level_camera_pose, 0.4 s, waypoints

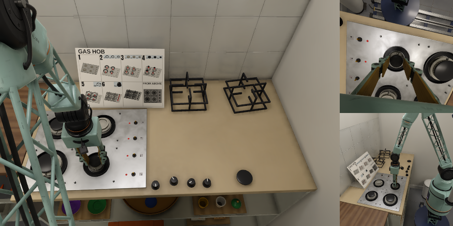R -287 951 489, 0 100 0, -99 0 -12, 53. Camera 1005, 2 79 61, 100 -3 0
R428738372500600500401500488053

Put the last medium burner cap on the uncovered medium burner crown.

R428736372500600500401500488062
